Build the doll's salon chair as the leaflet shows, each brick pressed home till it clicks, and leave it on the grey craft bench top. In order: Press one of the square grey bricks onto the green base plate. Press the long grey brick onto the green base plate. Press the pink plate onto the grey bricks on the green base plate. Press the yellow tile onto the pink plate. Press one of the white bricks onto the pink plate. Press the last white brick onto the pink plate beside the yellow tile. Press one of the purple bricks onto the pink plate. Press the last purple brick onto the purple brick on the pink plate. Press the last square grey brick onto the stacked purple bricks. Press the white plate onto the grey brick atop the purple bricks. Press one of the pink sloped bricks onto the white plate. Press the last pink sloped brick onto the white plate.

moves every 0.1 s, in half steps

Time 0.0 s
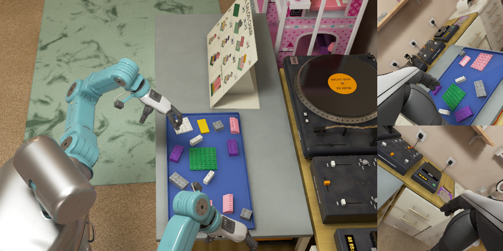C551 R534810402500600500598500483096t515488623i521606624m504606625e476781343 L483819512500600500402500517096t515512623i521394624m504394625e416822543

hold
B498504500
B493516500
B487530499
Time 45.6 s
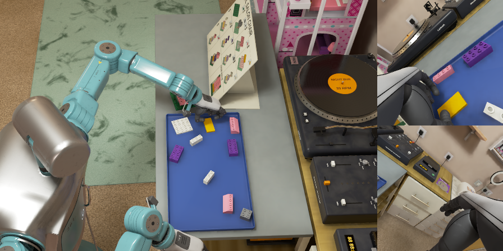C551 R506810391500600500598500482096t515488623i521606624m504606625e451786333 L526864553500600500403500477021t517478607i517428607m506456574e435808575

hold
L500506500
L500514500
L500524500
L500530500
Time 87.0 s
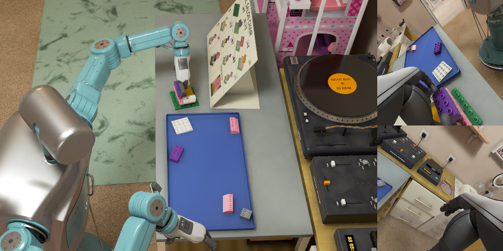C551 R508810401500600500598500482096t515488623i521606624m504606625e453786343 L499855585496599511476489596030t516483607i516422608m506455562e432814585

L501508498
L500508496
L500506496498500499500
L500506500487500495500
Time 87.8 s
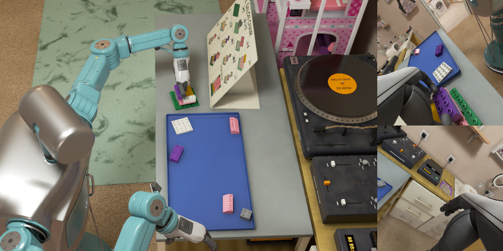C551 R508810401500600500598500482096t515488623i521606624m504606625e453786343 L499859585499600500476499597030t516483607i516422608m506455562e432814585

L504506502
L504504502
L500504500
hold
hold
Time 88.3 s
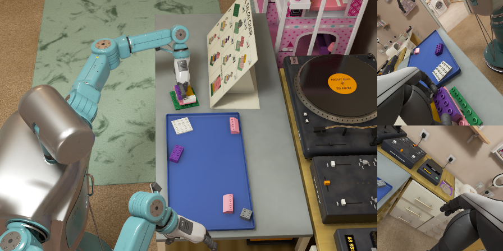C551 R508810401500600500598500482096t515488623i521606624m504606625e453786343 L499860585499600501476499597030t516483607i516422608m506455562e432814585

L500514500
L500524500
L500530500
L498532499
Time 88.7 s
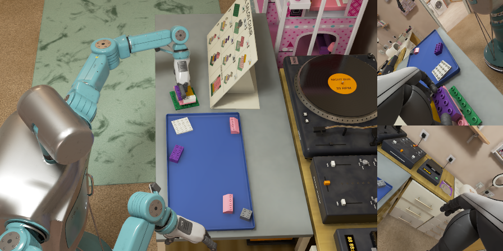C551 R507810401500600500598500482096t515488623i521606624m504606625e453786343 L499860585500600501476499597030t516483607i516421607m506455562e432814585

L498532499507498504500
L499532497511498506500
hold
L497526501
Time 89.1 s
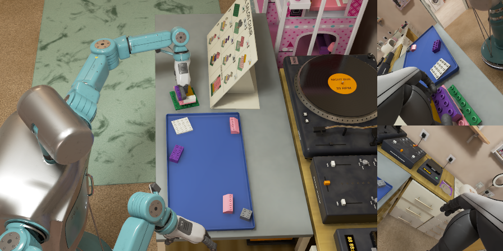C551 R507810401500600500598500482096t515488623i521606624m504606625e453786343 L500861585499600506476494597031t517485607i516423605m506455562e432814585

L498512504493500501500
L498500504488500501500
L499498502491500500500
hold
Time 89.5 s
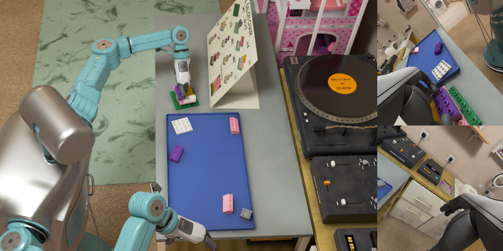C551 R508810401500600500598500482096t515488623i521606624m504606625e453786343 L499860585499600501476499597030t516484608i516422607m506455562e432814585

hold
L498502499498500499500
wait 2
L500500500t501495499i501505499
L500496500t500498500i500502500
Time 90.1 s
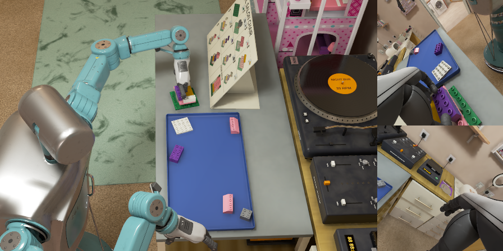C551 R508810401500600500598500482096t515488623i521606624m504606625e453786343 L499860585499600501476499597030t516483608i516422607m506455562e432814585

L500492500t500501500i500500501
L500490500t500501500i500498502
L500484500t499502501i499497503
L500480500t499506505i499495507m500501503
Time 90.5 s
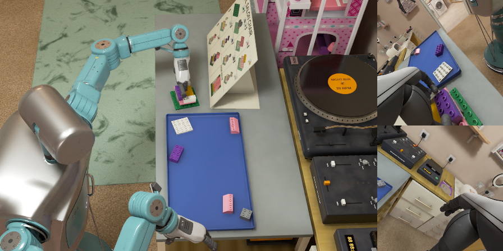C551 R508810401500600500598500482096t515488623i521606624m504606625e453786343 L499859585499600500476499597031t516484608i516421609m506455562e432814585

L500478500t499505505i499497505m500501506
L500480500
L500488500t500501502m500500506
Lm500500506
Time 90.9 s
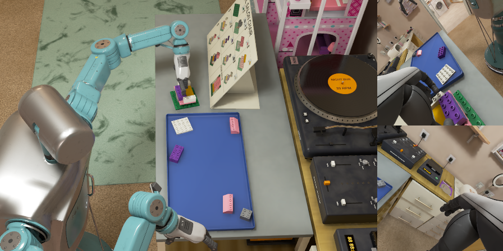C551 R508810401500600500598500482096t515488623i521606624m504606625e453786343 L499854585499600500476499597038t515490613i515417614m506456568e432814585

Lm500500505
Lm500500504
Lt500497496i500502496
L501496494t501496500i501504500m500500501
